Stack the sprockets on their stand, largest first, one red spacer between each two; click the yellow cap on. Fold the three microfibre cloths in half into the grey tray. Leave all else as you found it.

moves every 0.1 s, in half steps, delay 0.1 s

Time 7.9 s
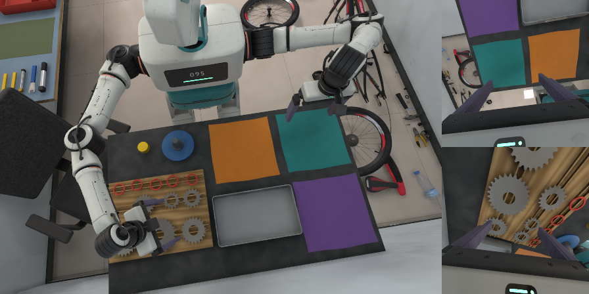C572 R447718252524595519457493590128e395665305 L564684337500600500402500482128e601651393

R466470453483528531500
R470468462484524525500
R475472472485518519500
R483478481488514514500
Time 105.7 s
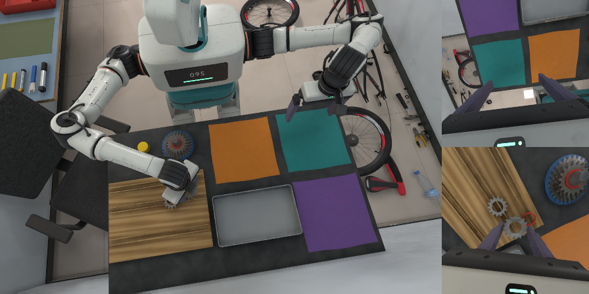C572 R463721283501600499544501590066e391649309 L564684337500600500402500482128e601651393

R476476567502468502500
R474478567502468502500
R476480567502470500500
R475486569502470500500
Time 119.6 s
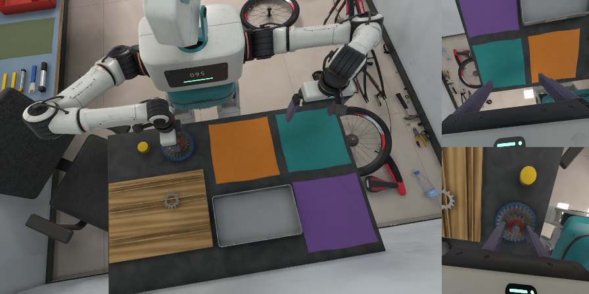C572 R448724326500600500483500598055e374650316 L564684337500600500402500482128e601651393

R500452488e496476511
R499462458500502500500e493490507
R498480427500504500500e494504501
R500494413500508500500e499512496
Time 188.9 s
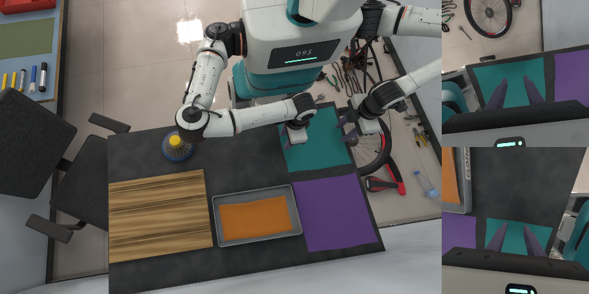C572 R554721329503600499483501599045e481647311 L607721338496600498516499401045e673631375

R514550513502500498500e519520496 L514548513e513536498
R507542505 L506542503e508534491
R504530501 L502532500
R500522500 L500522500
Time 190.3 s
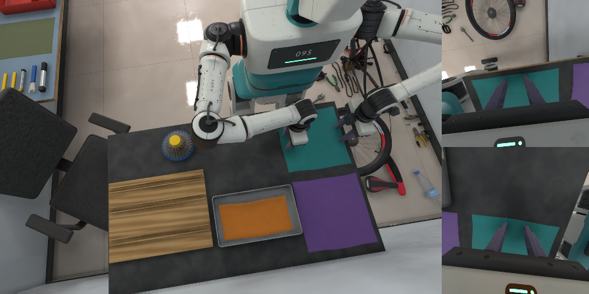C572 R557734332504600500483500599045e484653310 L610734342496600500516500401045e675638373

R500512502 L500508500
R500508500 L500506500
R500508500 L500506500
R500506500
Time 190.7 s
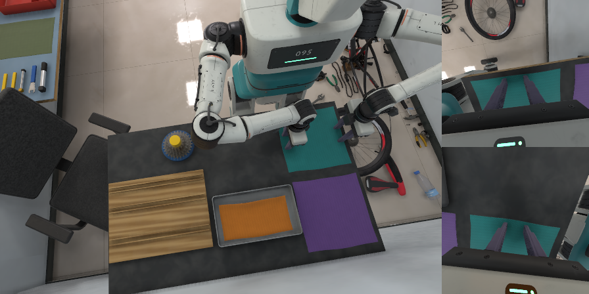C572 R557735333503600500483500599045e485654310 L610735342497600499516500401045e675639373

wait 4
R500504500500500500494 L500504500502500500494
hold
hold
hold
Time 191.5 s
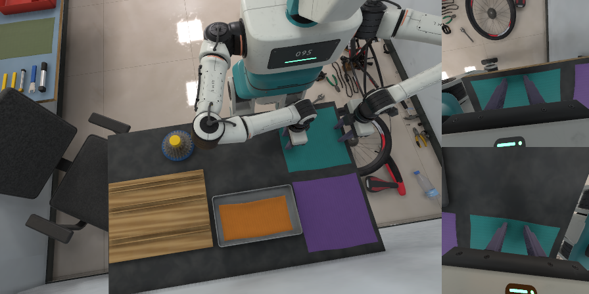C572 R557735333503600500483500599045e485654310 L610735342497600500516500401040e674639372

hold
L500506500
R500506498500500500495 L500506500500500502495
L500504500
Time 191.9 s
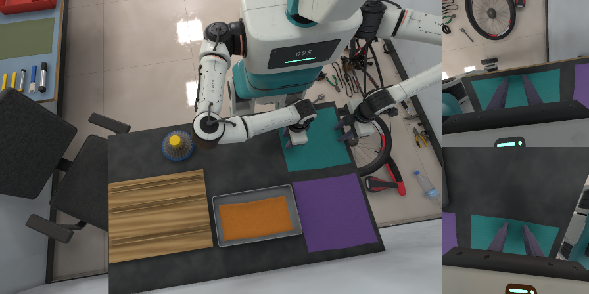C572 R557735333503600500483500599036e485654310 L610735341497600499516500401035e675639373

R500504498
hold
R500504498500500500495 L500506502502498500495
hold
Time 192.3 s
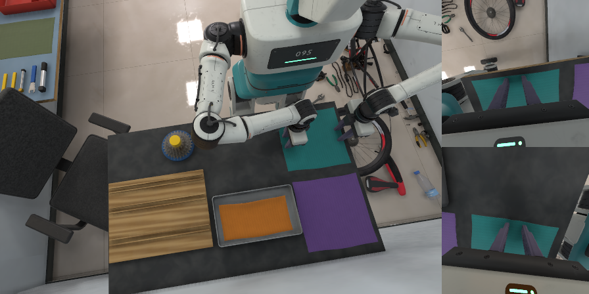C572 R557735333503600500483500599031e485654310 L610735341496600499516500401031e675639373

R500506500500500500497 L500504502
hold
R500506500500500500497 L500504500500500500494
R500504500
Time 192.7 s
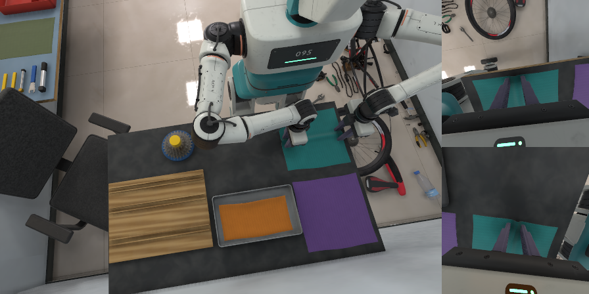C572 R557735333503600500483500599026e485654310 L610735341497600499517500401025e675639373

L500506500
R500506500500500498497
hold
L500504500
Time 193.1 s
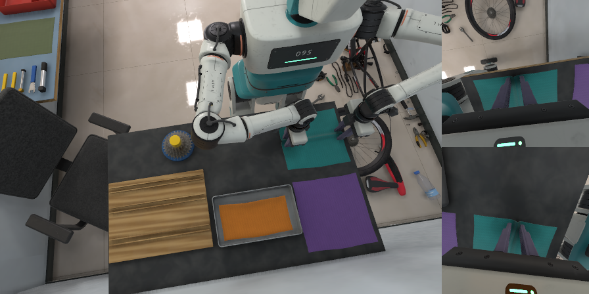C572 R557735333504600500484500599023e485654310 L610735342497600499517500401025e674639372

R500504500500500500497 L500504500502500502495
hold
R500506498500500500497 L500506502500500500500
hold
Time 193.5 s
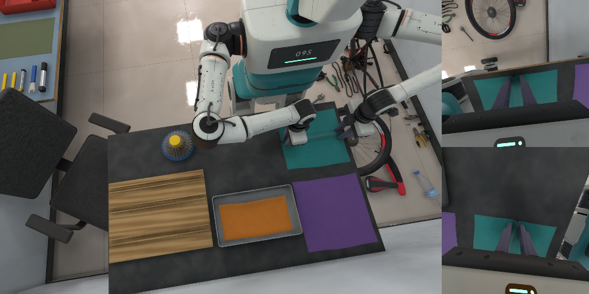C572 R557735333504600500483500599019e484654310 L610735341496600499517500401021e675639373

L502504502
R498504498
R498504498500500500496 L500506502502500500495
hold
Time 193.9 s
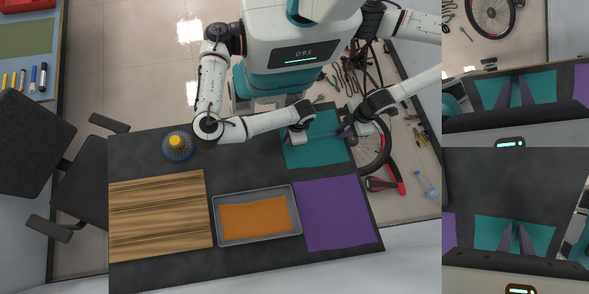C572 R557735333504600501483500599015e484654310 L610735342497600499517500401016e675639372

hold
R500506500
R500506500500500500493 L500504500500500502492
R500506500500500500492 L500506500500500502492
L502506500500500500495
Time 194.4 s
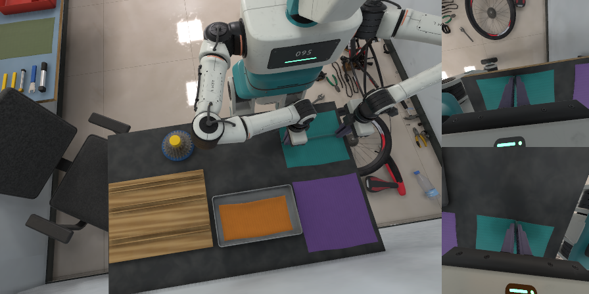C572 R557735333504600500483500599007e484654310 L610735342497600499517500401006e675639373

R498506498500500500495
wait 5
R498504498
hold
hold
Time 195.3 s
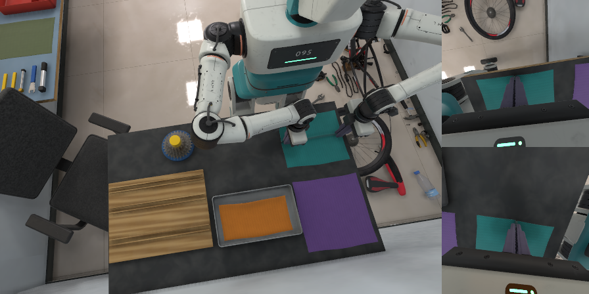C572 R557735333504600500483500599003e484654310 L610735342497600499516500401002e675639373

R498500498 L502500500
R498496498 L502496500
R500488498 L500488500
R500480500 L500480500
R500474500 L500474500
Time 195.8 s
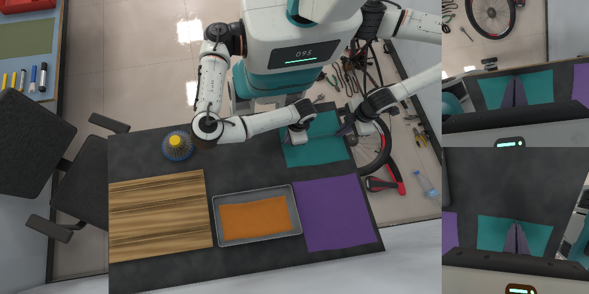C572 R557733333504600500483500599002e484653310 L610733342496600499517500401002e675638374

R500470500 L500472500
R498466500 L500466500
R498462500 L500462500502500500500
R500456500 L500456500
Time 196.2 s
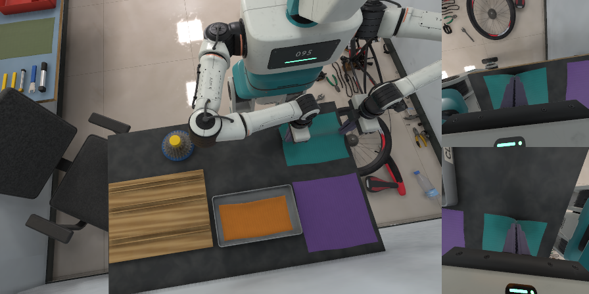C572 R557726333504600500483500599002e483650310 L610726342496600499516500401002e675636376

R500452500 L502452500e497476514
R500448500502500502500 L500446500
R500442500 L500442500
R500436500 L500438500
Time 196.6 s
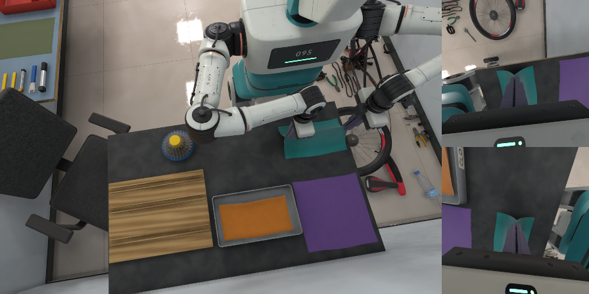C572 R557714333504600501483500599002e483643312 L610713342496600500517500401002e676631380

R498432498 L500434498
R494434491498500502500 L496434491
R489438484 L489436482498500500500
R479448470496500499500 L481448470496500497500e476464485
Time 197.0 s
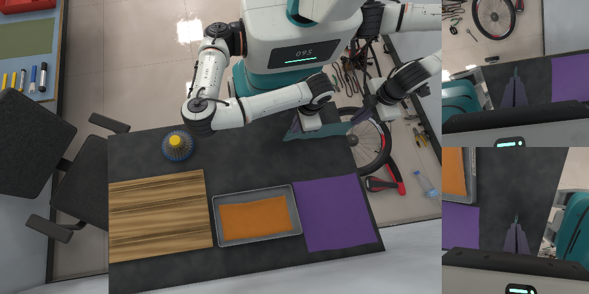C572 R556699331503600500483501599002e481636313 L609699340496600499517500401002e674626382

R472460454494500499500 L474462456494500497500e469464472
R468478445492500500500 L467478447492500498500e466472463
R466492443492500500500 L467492441492500498500
R465498440492500498500 L465500440490500498500
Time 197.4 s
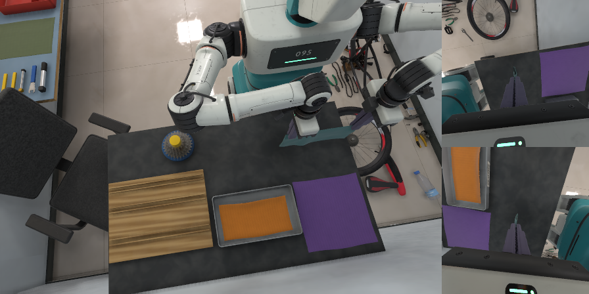C572 R549693320504600495483506598002e473635315 L602693329498600495516495401002e667619374

R463500438490500498500 L463500440490500500500
R463502440490500500500e459500512 L463500438490500500500
R465502440490500500500e461502513 L465502438490500498500
R465500440490500498500 L465502440490500498500
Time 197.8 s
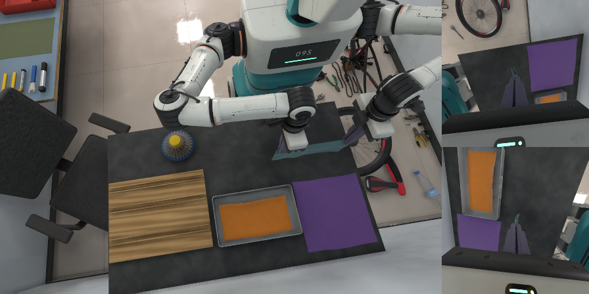C572 R541693307505599488483513598003e463636318 L594693316499599488516489402002e658617364

R463502440492500498500 L465502440490500500500
R465500438492502500500 L465502440490500500500
R465500440490502500500 L465502438490500498500e457494467
R465500440490500498500 L465502440490500498500e455494469
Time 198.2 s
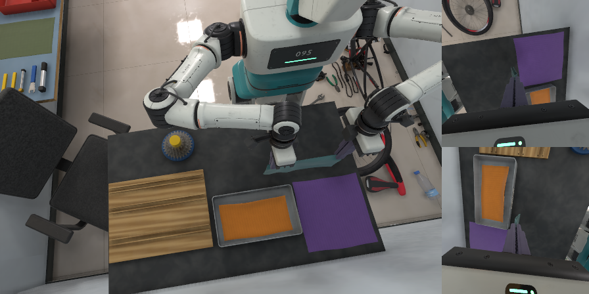C572 R533693294506598482484518597003e457639320 L586693303500598482516482403002e649617356

R465502440490500498500 L465502440490500498500e457500471
R465502440490500498500 L465502440490500500500e457504471
R465500440490500498500 L467502441490500500500
R465500440492500498500 L465500440490500498500
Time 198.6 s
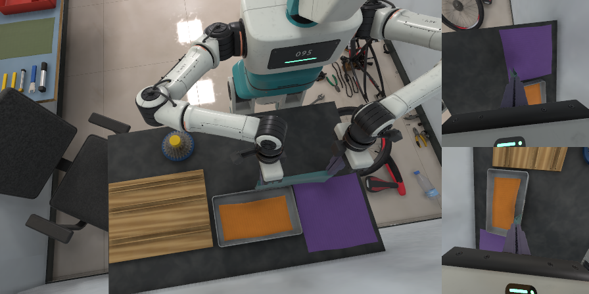C572 R526694282507597477484524596002e452641322 L580694292500597477516477404002e641617351

R465500440492500500500 L465500440490500498500
R465500440490500500500 L465500440490500498500
R465500440490500498500 L465500440490500500500
R463502440490500498500 L465502440490500500500
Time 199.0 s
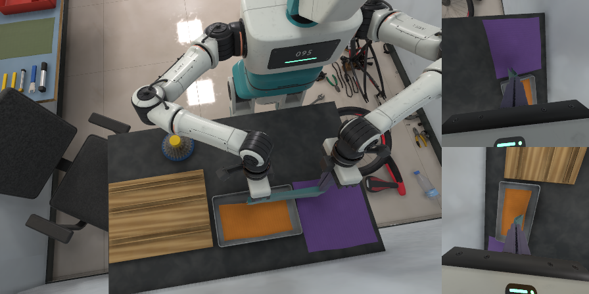C572 R517694268508595470484531594002e448643324 L571694277502595470516470406002e628620344

R465502440490500498500 L465500440490500498500
R466500443490502498500 L466500443490500498500
R469500447492502500500 L469500447490500498500
R473500452492500500500 L473502452492500498500
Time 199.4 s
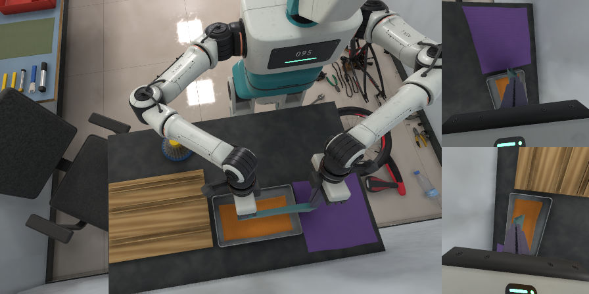C572 R510694255509593464485537592002e446645325 L563694265503593464516464408002e617624339

R474500456492500498500 L474500454492500498500
R475500461494500499500 L475500459492500500500
R478500465494500499500 L478500465492500500500
R484500468494500499500 L481500470494500499500
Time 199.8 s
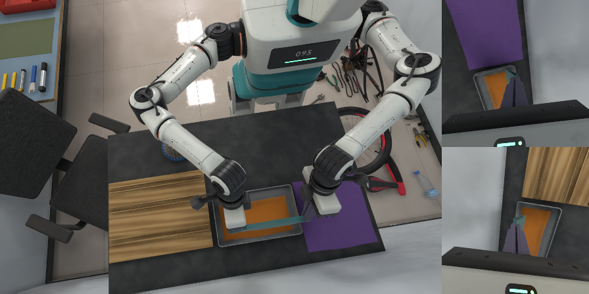C572 R504694247510591461485541590002e445647325 L558694256503592460516460410002e608629337

R485500473 L485500473496500499500
R486500477496500499500 L486500477496500499500
R489498482e497494504 L489500482496500499500
R492498486496500499500 L490500486
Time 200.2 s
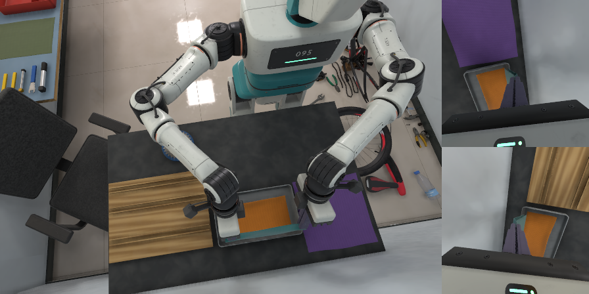C572 R501694242510590458485543589002e446647325 L555694251504591458515458411002e602631336

R494498491 L494500489498500500500
hold
R498500498 L500500498498500500500
hold
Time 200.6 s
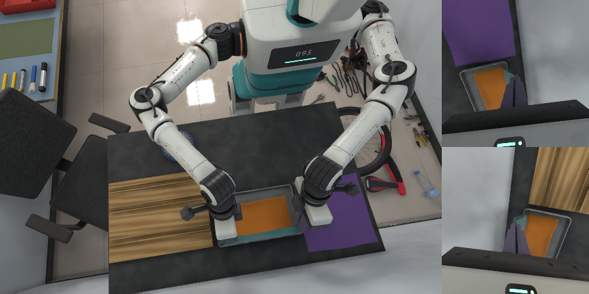C572 R500694240510590457485544589002e445646325 L554694250504590457515457411002e599633336

hold
hold
hold
hold
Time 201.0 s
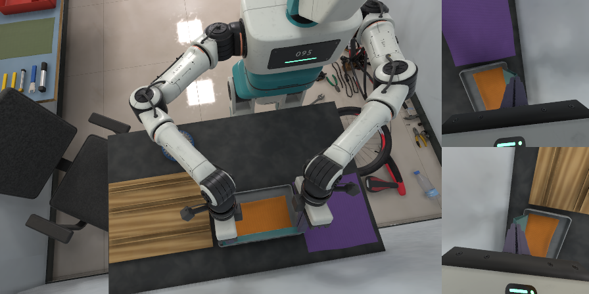C572 R500694240510590457485544589002e445646325 L554694250504590457515457411002e600633336

hold
hold
R500500500
hold
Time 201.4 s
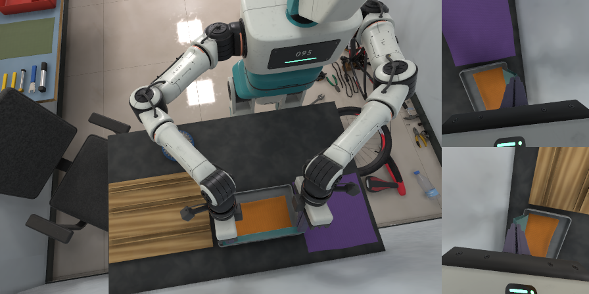C572 R500694240510590457485544589002e445646325 L554694250504590457515457411002e600633336

hold
R500502500 L500502500
R500506500 L500506500
R500510500 L500510500
R500514500 L500514500
R500520500 L500518500
